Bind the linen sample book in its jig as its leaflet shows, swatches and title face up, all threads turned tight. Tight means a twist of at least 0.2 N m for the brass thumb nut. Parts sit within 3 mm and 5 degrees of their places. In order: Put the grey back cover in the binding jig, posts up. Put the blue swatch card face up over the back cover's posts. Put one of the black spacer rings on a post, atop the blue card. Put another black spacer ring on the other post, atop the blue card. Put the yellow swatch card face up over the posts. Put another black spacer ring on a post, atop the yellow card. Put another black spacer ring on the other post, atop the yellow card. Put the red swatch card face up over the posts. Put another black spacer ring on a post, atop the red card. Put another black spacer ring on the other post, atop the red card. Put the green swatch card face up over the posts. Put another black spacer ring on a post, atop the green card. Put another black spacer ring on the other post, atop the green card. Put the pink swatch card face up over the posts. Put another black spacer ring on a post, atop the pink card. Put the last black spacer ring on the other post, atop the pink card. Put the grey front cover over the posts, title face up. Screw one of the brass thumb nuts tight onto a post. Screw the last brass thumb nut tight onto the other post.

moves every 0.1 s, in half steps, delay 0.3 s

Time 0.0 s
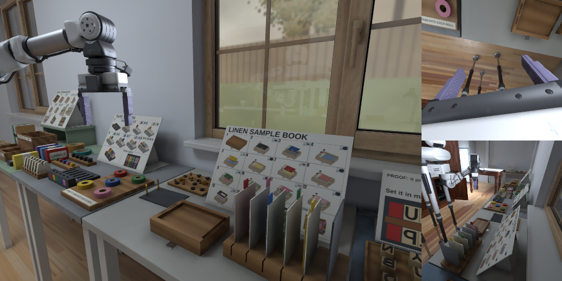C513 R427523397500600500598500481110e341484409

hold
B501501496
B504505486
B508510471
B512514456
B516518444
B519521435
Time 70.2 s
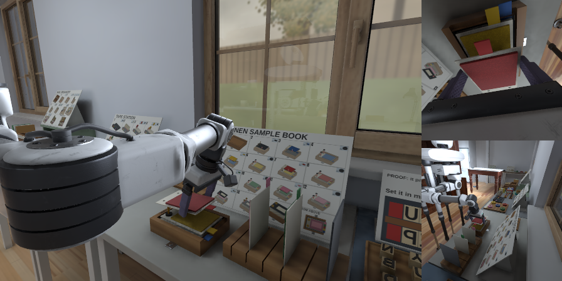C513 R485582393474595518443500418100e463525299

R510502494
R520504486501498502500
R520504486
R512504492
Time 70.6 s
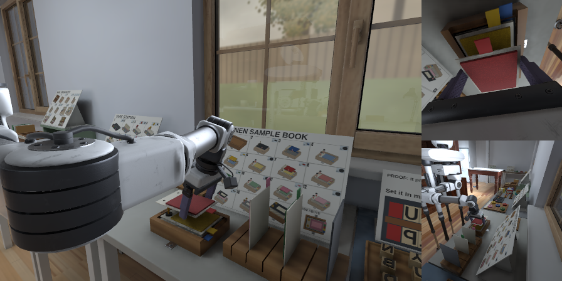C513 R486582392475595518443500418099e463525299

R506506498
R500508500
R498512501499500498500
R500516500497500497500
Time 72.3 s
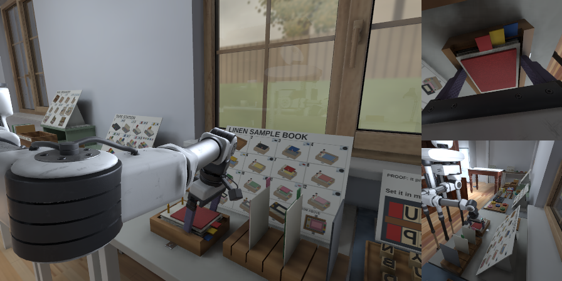C513 R489590391477596515444499417107e463527299

R489474546500472494460
R486492557499464493460
R485498560501462492460
R485500560502462493460
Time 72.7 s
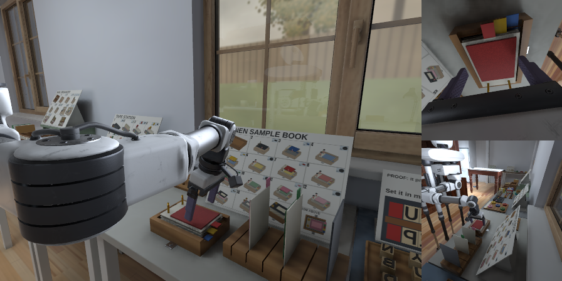C513 R487582395477596514452501412084e465524303

R485500560502462493460
R485502560501462492462
R488500560502462490500
R488500560502464490500
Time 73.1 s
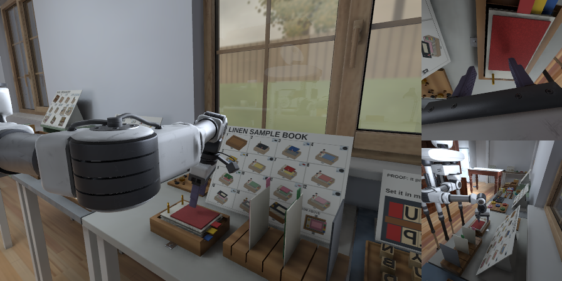C513 R484582408479597508478504402049e471523315

R487500561501464492500
R485500560501462492500
R485500560502462493500
R487500561503462492500
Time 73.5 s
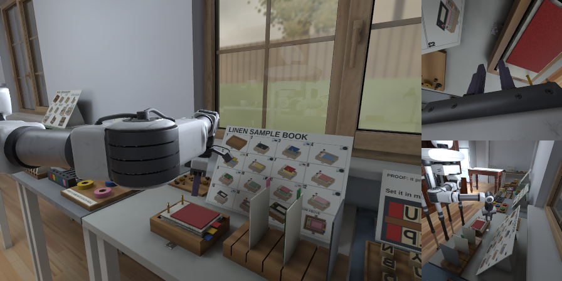C513 R482582420484599504505505400025e475522328

R487500561502462490500
R487500561501462492500
R490500562501462492500
R492502567502462493500
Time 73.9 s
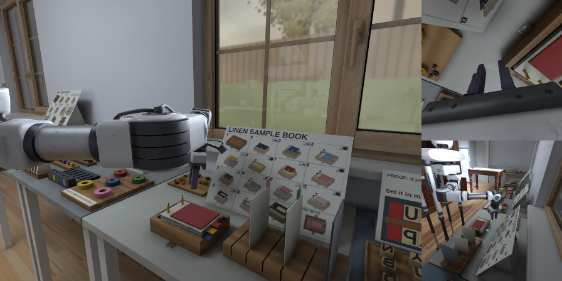C513 R479582434490599501536505407025e477521341

R497504576503464492500
R506508587502464490500
R517512596501464492500
R528516603502470493500
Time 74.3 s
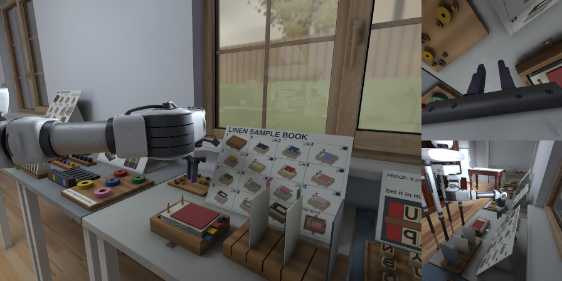C513 R477583449495600500559503420025e477521356

R536520603503476495500
R545522598502484496500
R548522590500490497500
R544518573
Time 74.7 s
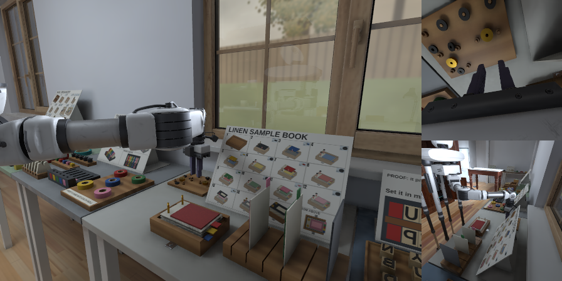C513 R482585467498600500574501432025e473522377

R534514552503498497500
R521508527
hold
R503500500
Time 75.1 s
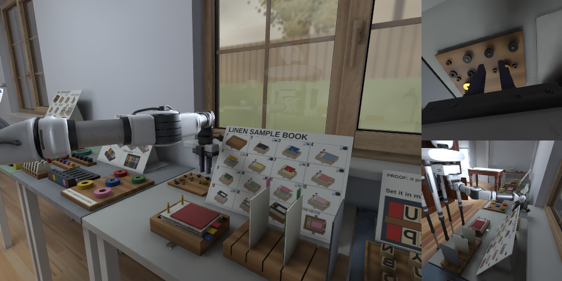C513 R490589482499600500577500436025e464525396

hold
R500502500
R500514500
R500526500
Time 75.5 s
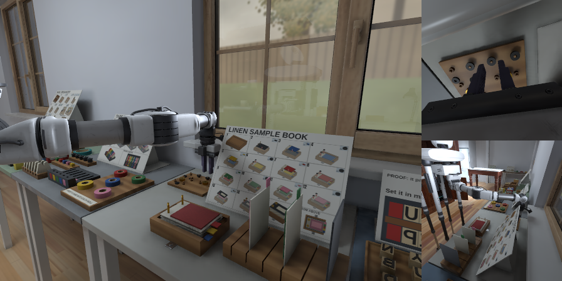C513 R491589484500600500577500436025e463526397

R500528500
R500524500
R497516500
R498510501
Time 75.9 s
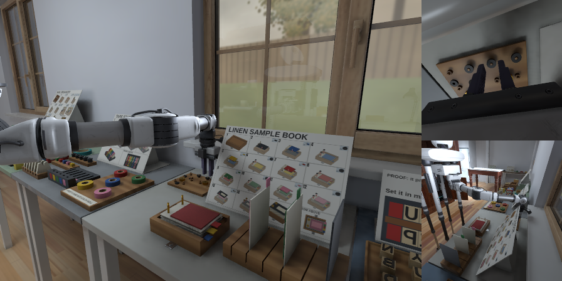C513 R491594484500600500577500436025e463527397

R500504500
hold
R500500500500500500489
R500500500
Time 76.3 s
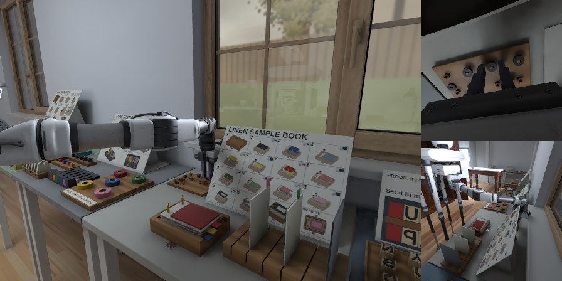C513 R491596484500600500577500436025e463529397

R500502500
hold
hold
hold
